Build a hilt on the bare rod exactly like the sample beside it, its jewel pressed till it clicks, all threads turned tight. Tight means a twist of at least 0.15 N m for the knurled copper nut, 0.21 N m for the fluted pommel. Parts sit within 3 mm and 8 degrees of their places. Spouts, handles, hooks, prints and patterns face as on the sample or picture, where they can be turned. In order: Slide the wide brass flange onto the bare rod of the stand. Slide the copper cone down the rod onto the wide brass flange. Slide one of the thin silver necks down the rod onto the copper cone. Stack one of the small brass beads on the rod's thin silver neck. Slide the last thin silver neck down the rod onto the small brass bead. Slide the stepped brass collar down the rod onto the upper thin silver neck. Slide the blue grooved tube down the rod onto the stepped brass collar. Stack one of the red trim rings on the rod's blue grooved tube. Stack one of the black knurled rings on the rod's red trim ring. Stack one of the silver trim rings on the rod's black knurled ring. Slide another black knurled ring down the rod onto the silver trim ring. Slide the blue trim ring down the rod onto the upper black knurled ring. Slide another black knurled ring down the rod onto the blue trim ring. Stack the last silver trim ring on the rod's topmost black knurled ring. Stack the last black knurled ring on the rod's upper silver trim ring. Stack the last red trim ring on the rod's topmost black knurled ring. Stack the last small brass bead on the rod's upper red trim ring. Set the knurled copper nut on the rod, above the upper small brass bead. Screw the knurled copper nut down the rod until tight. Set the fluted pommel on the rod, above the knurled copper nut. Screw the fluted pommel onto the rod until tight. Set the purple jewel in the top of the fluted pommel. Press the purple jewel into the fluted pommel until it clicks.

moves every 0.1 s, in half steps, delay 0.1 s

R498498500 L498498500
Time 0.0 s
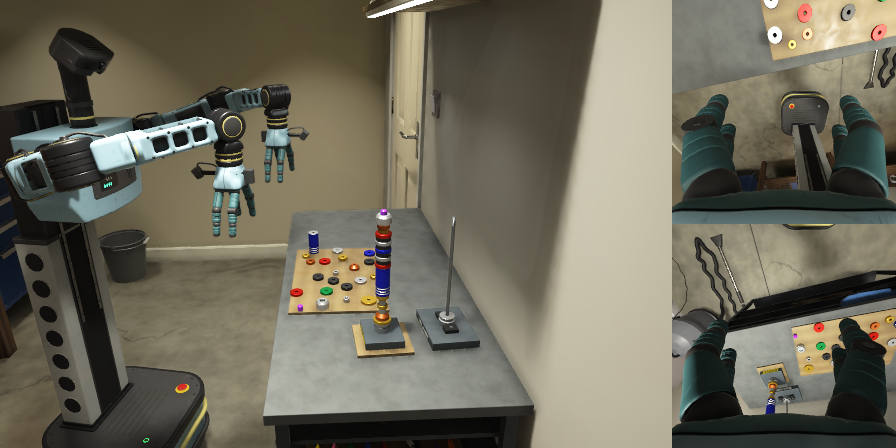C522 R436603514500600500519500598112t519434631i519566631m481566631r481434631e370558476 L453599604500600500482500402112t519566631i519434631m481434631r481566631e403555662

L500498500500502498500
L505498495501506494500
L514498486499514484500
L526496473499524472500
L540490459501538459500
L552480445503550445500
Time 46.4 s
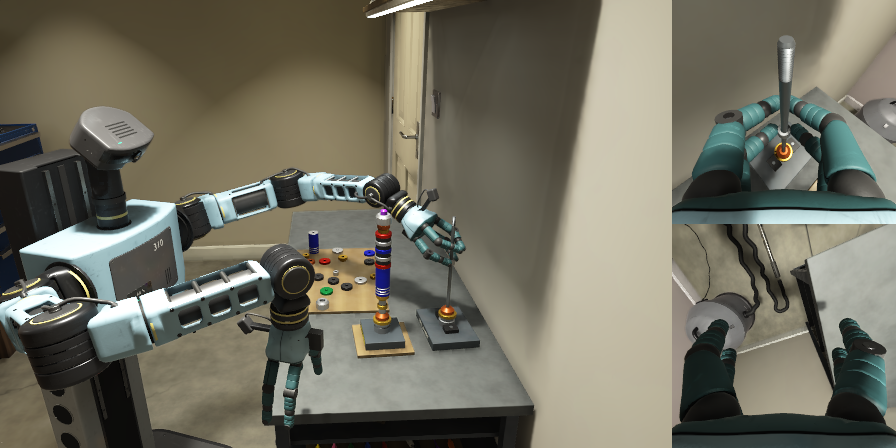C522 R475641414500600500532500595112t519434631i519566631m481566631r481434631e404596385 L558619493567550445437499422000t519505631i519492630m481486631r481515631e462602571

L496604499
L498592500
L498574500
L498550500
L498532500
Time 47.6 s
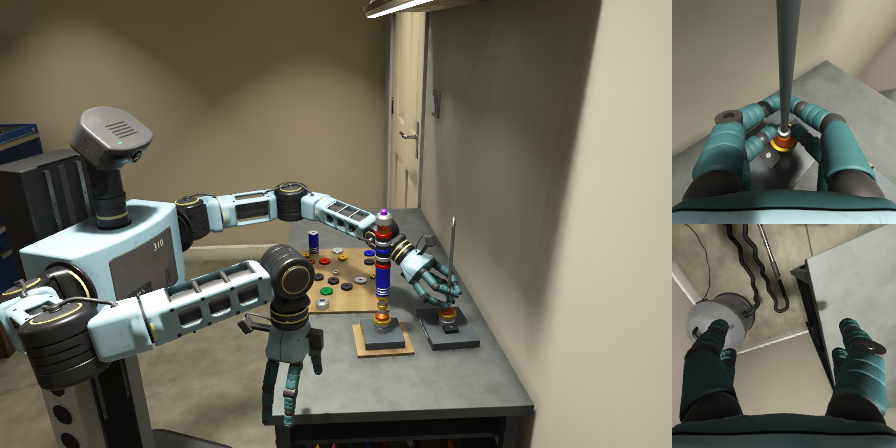C522 R475641414500600500532500595112t519434631i519566631m481566631r481434631e404596385 L558644493567550445437499423000t519506630i519492630m481486631r481515631e462611573

Lt500516501i500486501m500493500r500506500
Lm500493500r500506500
Li500494500m500496500r500504500
Lt500501500i500498500
hold
hold
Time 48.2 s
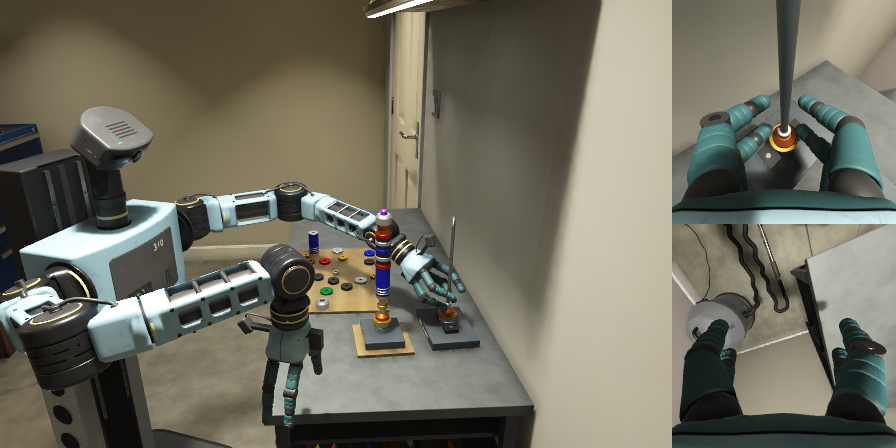C522 R475641414500600500532500595112t519434631i519566631m481566631r481434631e404596385 L558644493567550445437499423027t519522631i519478631m481479631r481522631e462611573

hold
L484500511t500503500i500498500m500497500r500503500
L467500524
L443500550500498500500i500498500r500502500
L425502573500492500500
L420508594500480502500
L426514607501468504500
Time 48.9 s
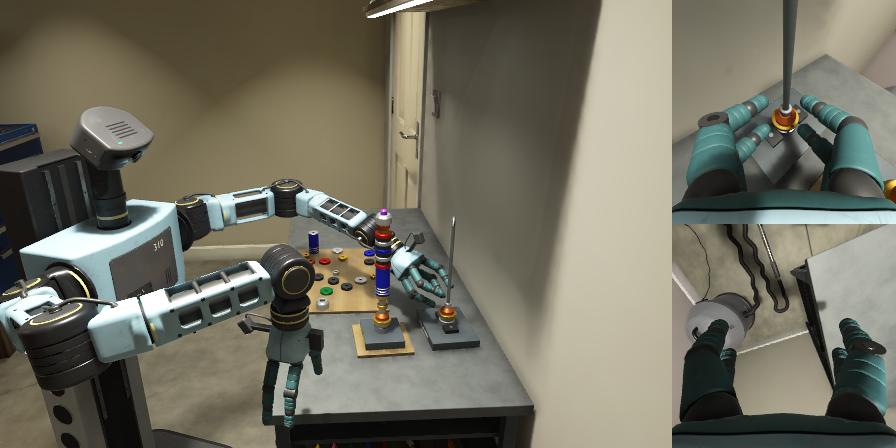C522 R475641414500600500532500595112t519434631i519566631m481566631r481434631e404596385 L551644500568550446438500421032t519525631i519476631m481476631r481524631e458611582

L434516616503458504500
L438518619503452504500
L441516621503450504500
L441516623501450504500
L441516623501450506500
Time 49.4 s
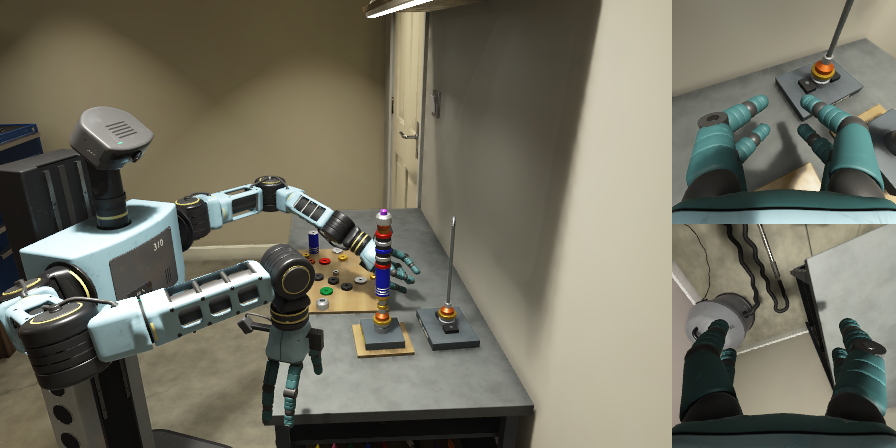C522 R475641414500600500532500595112t519434631i519566631m481566631r481434631e404596385 L537648524579552468463500407032t519525631i519476631m481476631r481524631e443613599

L441518623501450506500
L442518619503452506500
L448516614503454504500
L456514592503462504500
L466510568502472502500
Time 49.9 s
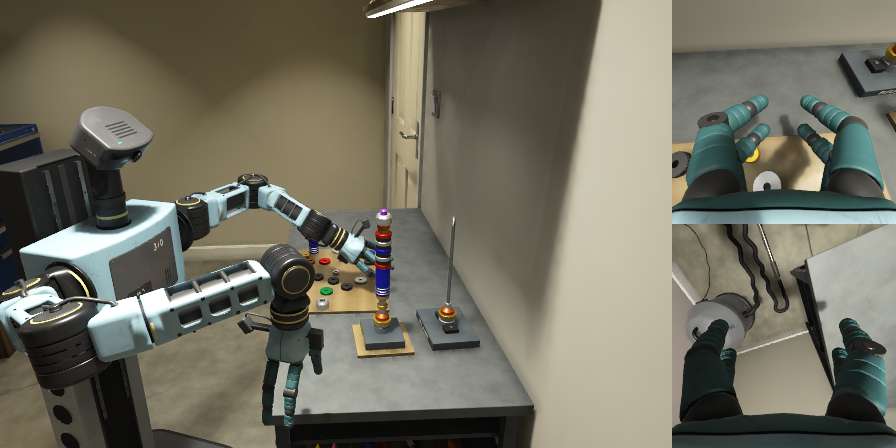C522 R475641414500600500532500595112t519434631i519566631m481566631r481434631e404596385 L525651549584554496496499400032t519525631i519476631m481476631r481524631e429614609

L480506540500482502500
hold
hold
hold
hold
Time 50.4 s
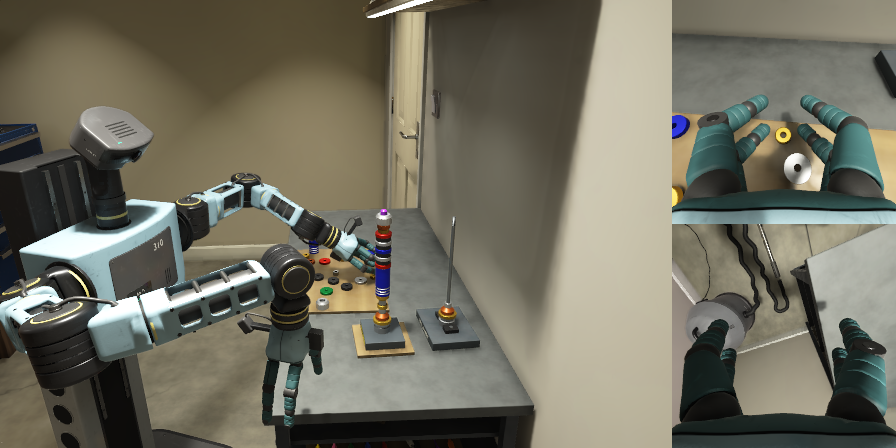C522 R475641414500600500532500595112t519434631i519566631m481566631r481434631e404596385 L521653559583555507509500400032t519525631i519476631m481476631r481524631e424614611

L498510500502500502500
L498522500
L498530500
L498526500
L498516498
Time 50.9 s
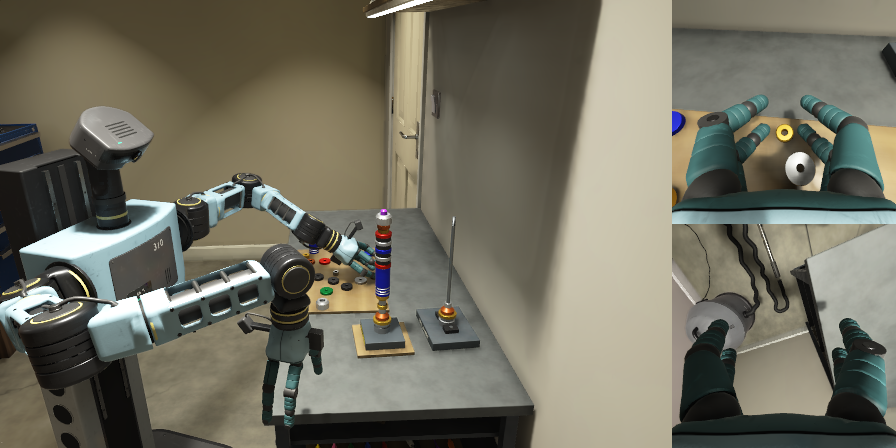C522 R475641414500600500532500595112t519434631i519566631m481566631r481434631e404596385 L521657559582556508509501400032t519525631i519476631m481476631r481524631e425614611

hold
hold
hold
L498502500498500500500t500493500i500506500m500506500r500494500
L498504498t500487500i500512500m500512500r500487500
L498504500t500488500i500512500m500512500
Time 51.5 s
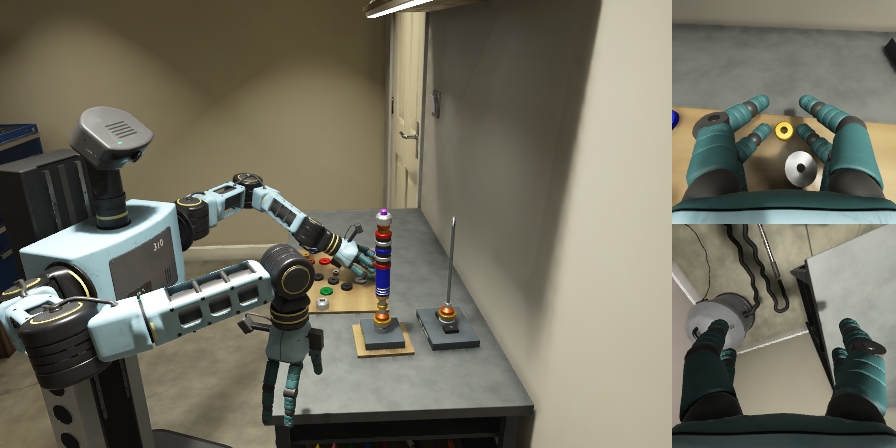C522 R475641414500600500532500595112t519434631i519566631m481566631r481434631e404596385 L521659559582556508509500400026t519521631i519479631m481478631r481522631e425614611

Lt500496498i500506498m500506498r500493498
L498504500i500502498m500505497
Lm500505497
Lt500501500
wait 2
L498486500
